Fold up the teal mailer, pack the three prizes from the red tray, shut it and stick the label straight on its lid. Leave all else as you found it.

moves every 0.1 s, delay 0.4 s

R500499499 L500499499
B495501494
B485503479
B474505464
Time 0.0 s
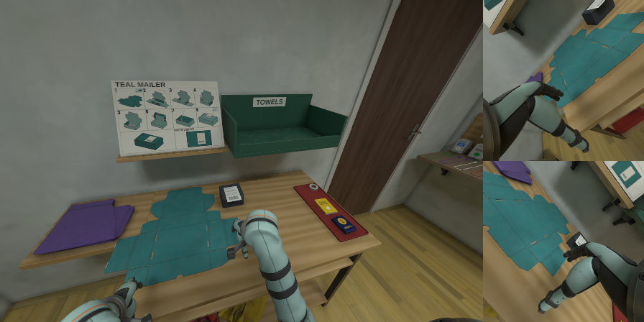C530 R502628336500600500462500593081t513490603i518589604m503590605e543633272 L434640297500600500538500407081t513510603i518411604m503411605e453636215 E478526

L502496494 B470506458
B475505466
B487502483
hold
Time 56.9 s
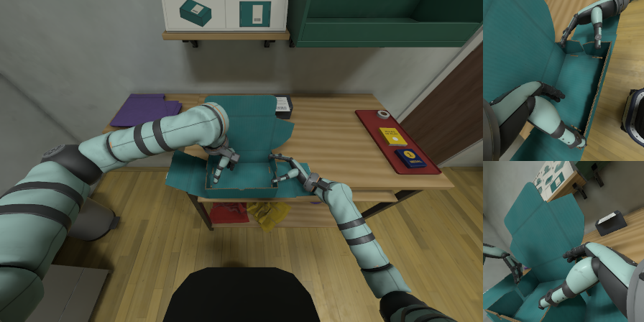C553 R527616329401514501499488599081t514493604i518587605m503588605e589622236 L483606319483593466453462420071t512503604i518420606m504418605e409573297 E500543

Rt495504501i500495501m499497500 L475495504505514491500t500489500
Rt499516504i499488503m500493501 L479499505505515493500t500498500i500503500m500502500
Rt500526504i499484503m499490501 L480501506506516493500t501486499i499512498m500507499e491516481
Rt498518502i500491501m498493500 L481501506506516493500t500498500i500501500m500501500e494517482
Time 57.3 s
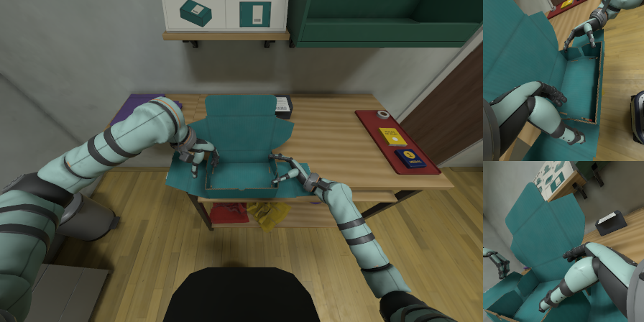C553 R527617330401514501499488599081t512490603i518586605m503589605e589622236 L470602321494597476432478430057t513499605i518429605m504429605e395580285 E500543

Rt497505500i500501500m497499500 L481502506506515494500t500499500i500499500m500501500
Rt497494499i500507499m497503500 L481502506506515494500t500502500i500494501m500498501
Rt496490499i500508499m497504500 L480502506506516493500
Rt496489499i500506499m497504500 L480502506507516493500
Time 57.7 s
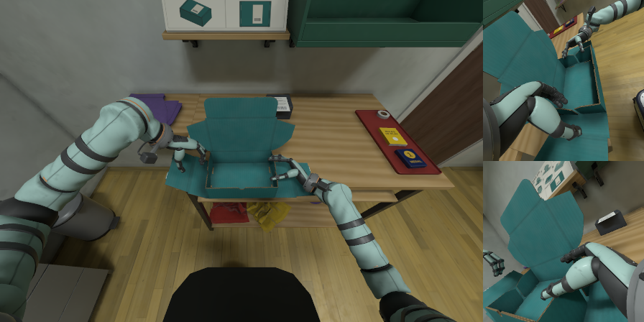C553 R527617329401514500499488599053t516510608i517572608m506580606e589622236 L461602323501599485415493447040t513488605i517437605m504434605e390586276 E500543

Rt495490498i500505499 L481503506507516494500
Rt495492498i500504499m497503500 L481503506506516494500
Rt494493498i500504499 L481502506506516494500e503506498
Rt494493498 L478503505506514494500
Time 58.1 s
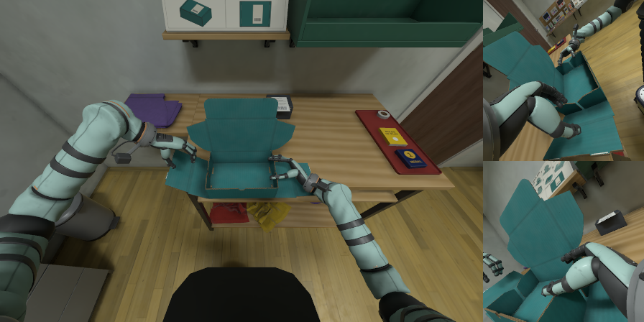C553 R527617329401514501499488599065t518504607i517580607m506583606e589622236 L453603327510599493405507468045t513490605i517432606m504432606e388590270 E500543

L470505504504510496500
Rm497501500 L463508502502506498500
Rt492495499i500501500 L464514500501503500500
L471519499
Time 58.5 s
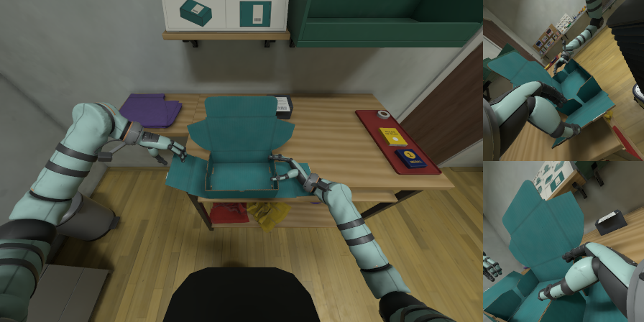C553 R527617329401514500499488599073t520499606i518585606m506585606e589622236 L444605329519598499402519492045t513490605i517432606m504432606e389593268 E500543

L486522500
L503521500
L520508500500500500500e512512503
L532493500500500499500e513509507
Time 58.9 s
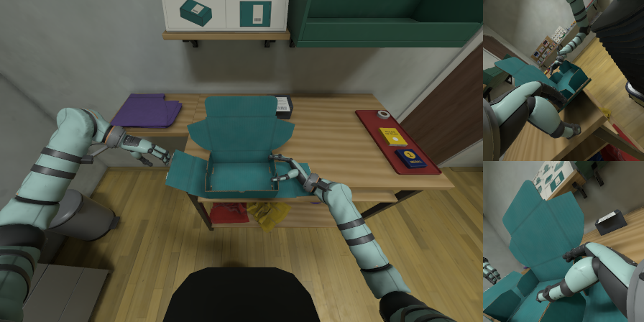C553 R527617329401514500499488599076t521497605i518585606m506585606e589622236 L429611330521598500402521499045t513490605i517432606m504432606e386592264 E500543

Rm497501500 L538485500500500497500
Rt492497499 L540483500500500495500
L541488501500500492500
L542493501501500491500
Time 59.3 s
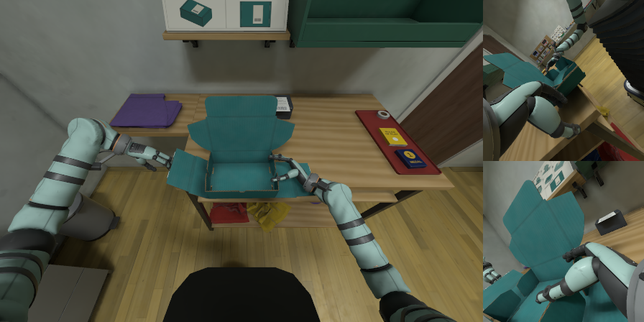C553 R527617329401514500499488599077t521496605i518585606m506586606e589622236 L435615330522598500402522499045t513490605i517432606m504432606e390597265 E500543

R500502499499500500500 L539494500501500496500m500499499
R500502499498499500500 L534492500500500503500e515503514
R500501499 L528489500500500510500
R500501500498500501500 L523489500500500515500m499498500
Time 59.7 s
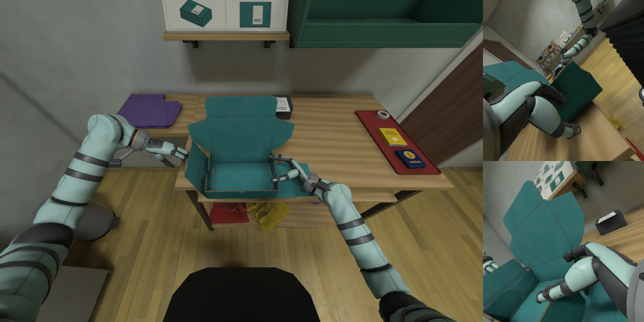C553 R527617329401514500499488599077t521496605i518585606m506586606e589622236 L453611331531595501405531499045t513490605i517431606m504432606e396600269 E500543

L520494500500500517500
L518503500500500515500
L514514500500500511500m500496501
L510524500499500507500
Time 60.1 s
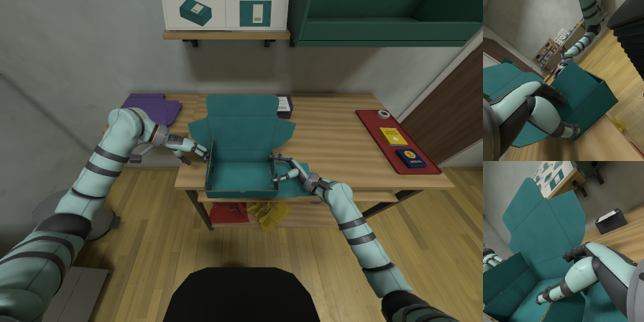C553 R527617329401514500498491600078t519495605i518585606m506586606e590622236 L465607331518598501402518499045t513490605i517432606m504433604e400597276 E500543

L507530499m500499501
L505533499500500501500i501499500m500501500e513521490
L506534499
L506532500
